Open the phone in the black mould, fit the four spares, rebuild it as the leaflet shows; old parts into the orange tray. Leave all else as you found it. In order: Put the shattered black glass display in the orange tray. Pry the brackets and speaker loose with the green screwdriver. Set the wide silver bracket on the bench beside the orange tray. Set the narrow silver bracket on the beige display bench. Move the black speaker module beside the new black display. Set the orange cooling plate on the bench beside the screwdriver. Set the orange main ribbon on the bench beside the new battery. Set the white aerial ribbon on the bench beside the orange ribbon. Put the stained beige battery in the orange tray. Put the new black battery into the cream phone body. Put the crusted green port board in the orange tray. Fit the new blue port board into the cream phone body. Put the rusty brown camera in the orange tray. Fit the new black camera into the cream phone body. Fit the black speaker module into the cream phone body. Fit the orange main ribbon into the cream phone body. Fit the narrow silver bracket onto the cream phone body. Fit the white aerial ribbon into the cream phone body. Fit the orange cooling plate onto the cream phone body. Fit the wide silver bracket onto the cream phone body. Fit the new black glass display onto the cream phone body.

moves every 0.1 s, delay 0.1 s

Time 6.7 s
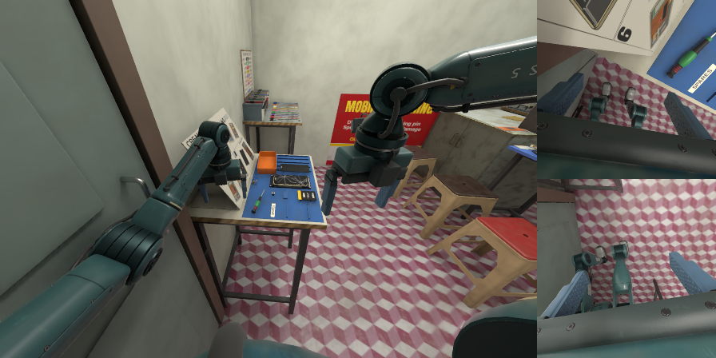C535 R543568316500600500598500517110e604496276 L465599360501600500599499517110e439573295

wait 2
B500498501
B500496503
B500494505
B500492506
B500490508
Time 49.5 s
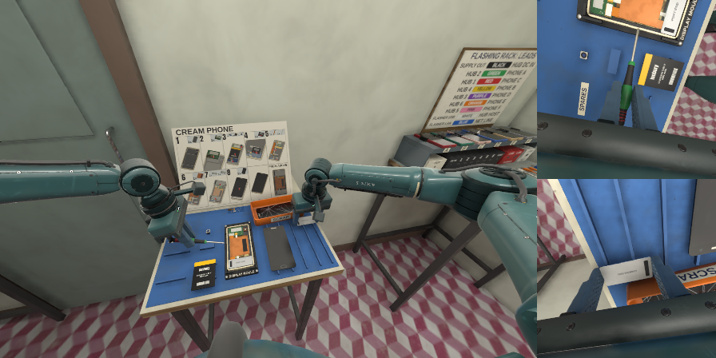C535 R531622353498599512402500480065e595553308 L449604323520598505519501402015e385526272

hold
R500500500500500500508
hold
hold
hold
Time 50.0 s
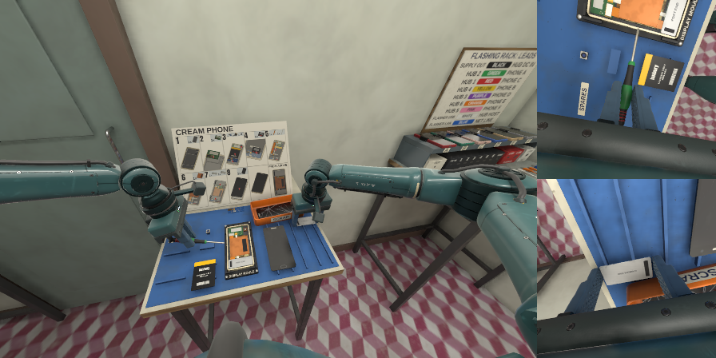C535 R531622353498599512402500480073e595553308 L449604323520598505519501402015e385526272

R500498500
R500494500
R499489500500499500500 L500500500500501500500
R498487499500497500500
R494489496500490500500
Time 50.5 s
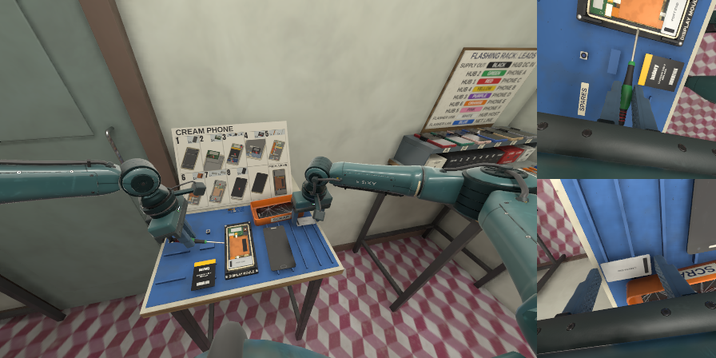C535 R531620353498599512402500479073e595552308 L449604323520598505519501402015e385526272

R489493492500481500500
R485496488499473499500
R483497487499468499500
R481498486499466499500
R481498486498466500500e490495506
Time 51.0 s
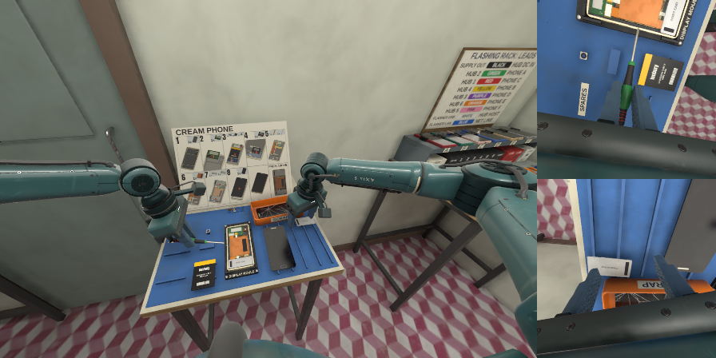C535 R525616349495599509417501444073e594551309 L449604323520598505518501402015e385526272

R481498486498466500500e489497506
R481498486499466499500e489498506
R481498485500466499500
R481498486500466499500
R481498486500466499500
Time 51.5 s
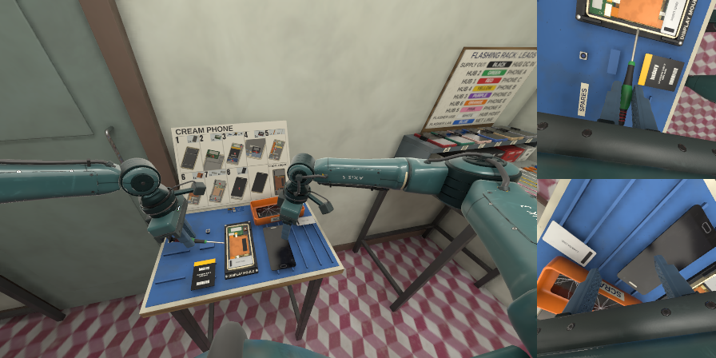C535 R514614341493600503468500405073e588549312 L449604323520598504518501402015e385526272

R482500486499467499500
R482500485500466499500 L499500503500502500500
R481500486500466499500 L498500508500508500500
R481501486500466499500 L498501514500515501500
R481501487501467499500 L497501521500521502500
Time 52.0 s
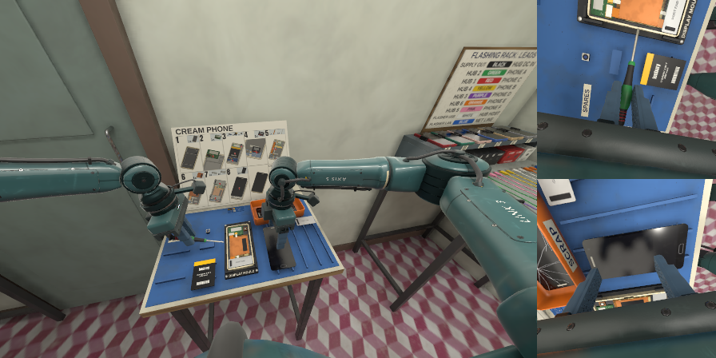C535 R504614333495600498531500405073e579549316 L448604324520598503513501401015e386526273

R482502486501466499500 L498501525500526502500e516506518
R482502486501466499500 L501500526501530502500e520507521
R481502486501467499500 L505501523501532502500e522508521
R481502486501466499500 L510501519501533502500e523507519
R481503486501466500500 L516501515502534502500e525507519
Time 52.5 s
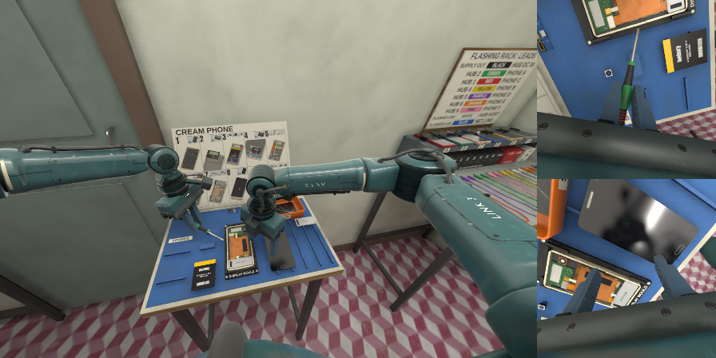C535 R494615326498600498582500442073e568550319 L449605337516598494464500407015e395531283

R481503486501466500500 L521501511502534502500e526504517
R482503486501468500500 L527501506502533502500
R484503487501470500500 L532501501502533501500
R486503489501475500500 L535501498502531501500
R489502493501481500500 L536502496502528501500e527499511
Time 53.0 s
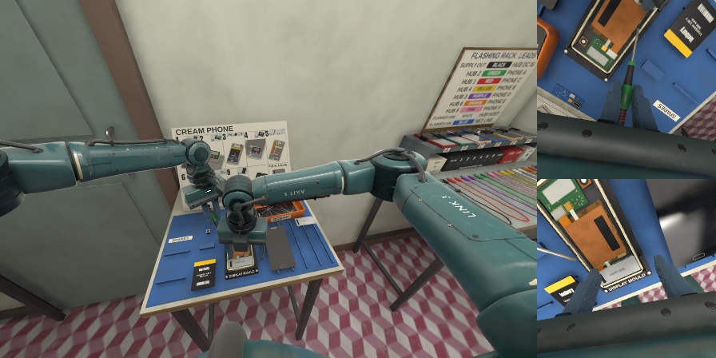C535 R484617318500600499600500501073e558550320 L461605341507599489416501446015e409534292

R494501496500489500500 L531503495502523500500
R498501498500495500500 L522504496502516500500
R499500499500499500500 L512504498501509500500
R500500500
L501500500
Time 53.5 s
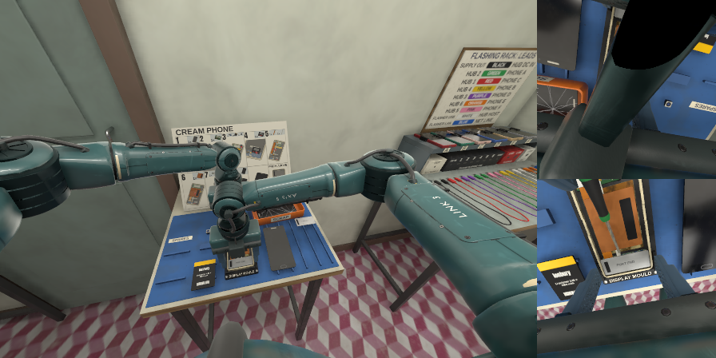C535 R480617316501600500598499520073e554550320 L475607339502600491402500481015e419535296

hold
hold
R500501500500500500478 L500502497
R499502500 L501504495501500500500
R499503500 L501505496
R500503500 L500505499
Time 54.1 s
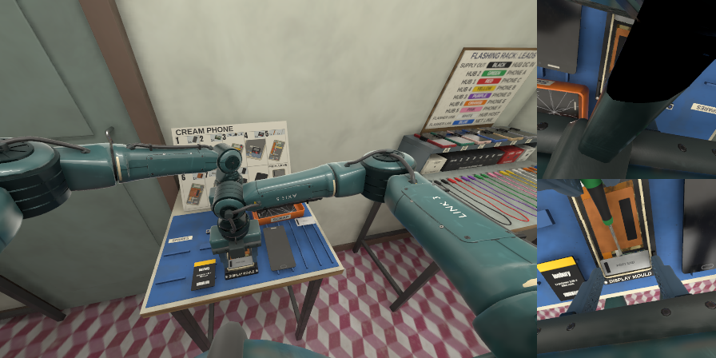C535 R480618316500600500598500520060e554550320 L476608338503600491402501481015e419535296

L500504500
R500502500
L500501499499500500500
L500502500498500500500
L500503500495500499500
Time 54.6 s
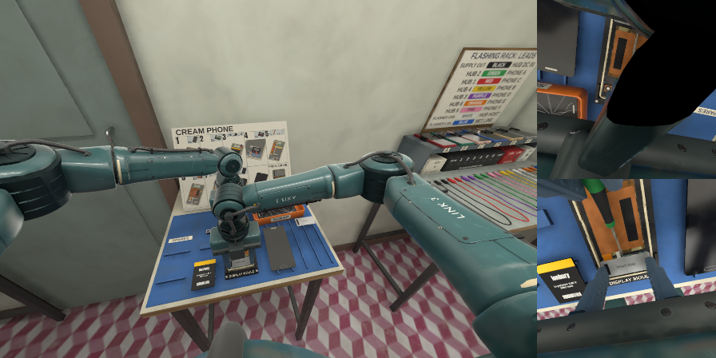C535 R480619316500600500598500520051e554551320 L476610338502600491402501481015e419536296

L500505501492500498500
L500506501491500498500
L500506501491500498500
L500506501491500498500
L500506501491500498500
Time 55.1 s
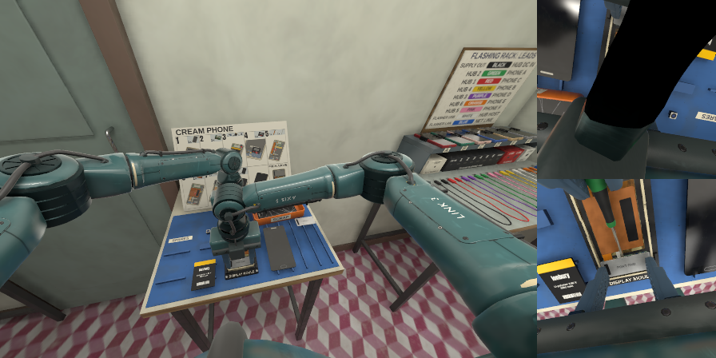C535 R480619316500600500598500520051e554551320 L476612338505597477402501481015e423541298

L500505501492501498500
L500504500493501499500
L500504500494500499500
L500504501494500499500
L500504501494500499500
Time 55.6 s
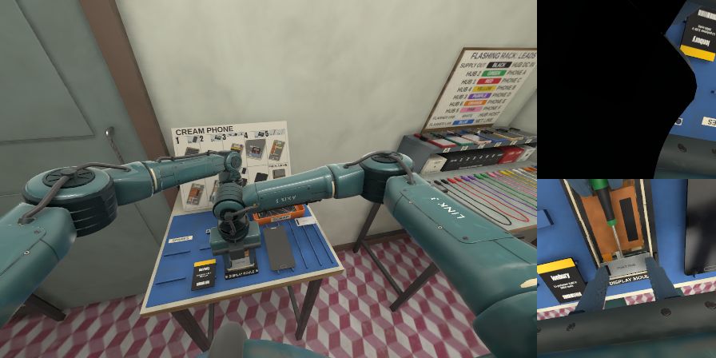C535 R480619316500600500598500520051e554551320 L476615339508593463402501481015e429548299

L501503500495500499500
hold
hold
L499499500
hold
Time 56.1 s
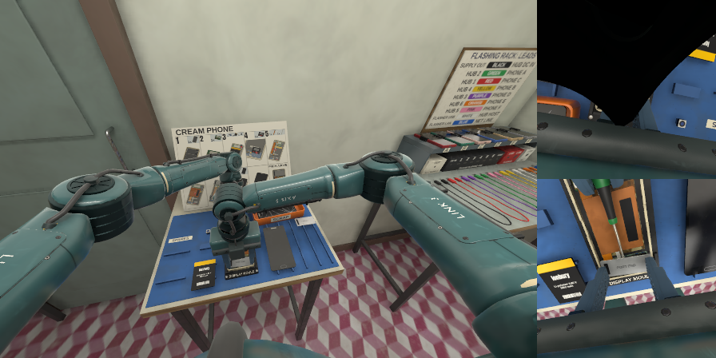C535 R480619316500600500598500520051e554551320 L476616339509590457402501481015e434551299

R500499500
L500499500
R500498500
R500497500
hold
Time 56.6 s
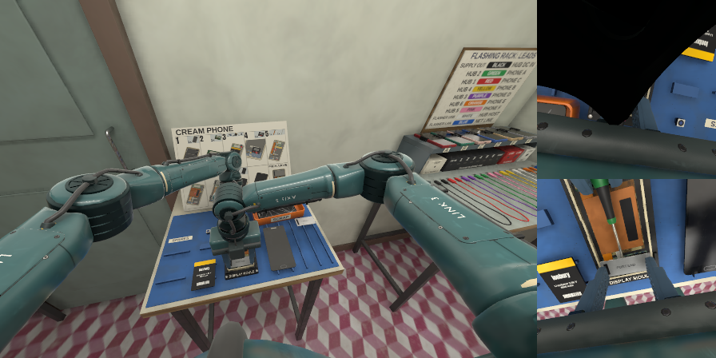C535 R480619316500600500598500520051e554551320 L476616339509590457402501481015e433550299

R500499500
hold
hold
hold
R500500500500500500519
